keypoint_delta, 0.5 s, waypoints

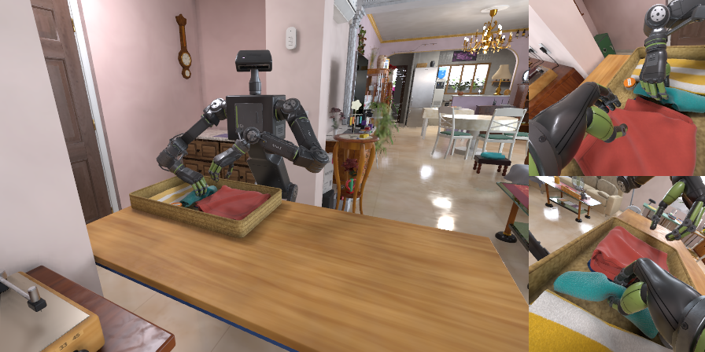R -307 450 1169, 25 95 19, 89 -15 -42, 17, tips 15 29 124, 21 60 126, 4 61 126, -12 55 122, -28 56 109. L -188 340 1059, -18 96 20, 90 8 43, 37, tips 15 -21 124, 21 -73 125, 4 -73 125, -12 -74 122, -28 -75 109. Base. Camera 1295, 0 31 95, 100 1 0

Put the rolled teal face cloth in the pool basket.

R500508502504500494497501498t500502500i500499500m500501499r500500500l500500500 L500500500496500498504500502t500500500i500500500r500501500l500500500 B500501500
